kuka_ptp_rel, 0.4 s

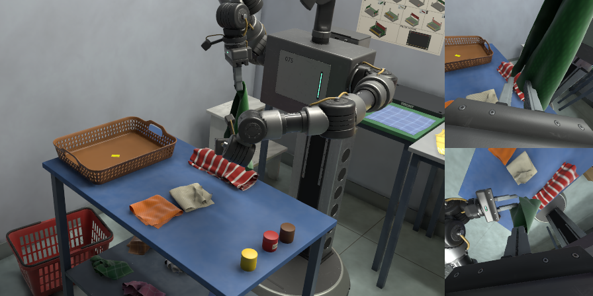R joints 140 1 -115 82 -59 57 35, 490 8 412, -5 17 -98, -58 -81 -10, 2. L joints 94 14 -101 62 -61 75 23, 520 19 229, -62 -68 -38, -74 67 0, 22. Torso joints 703. Base. Camera 1591 918 947, -67 -58 -47, -68 73 7

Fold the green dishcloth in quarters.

R: PTP_REL {A1 0.02, A2 -0.09, A3 0.01, A4 -0.06, A5 -0.01, A6 0.03, A7 0.03}
R: GRIP(0.4)
L: PTP_REL {A1 0.67, A2 -1.72, A3 -2.27, A4 -2.73, A5 1.09, A6 2.28, A7 -0.28}
L: GRIP(40.3)
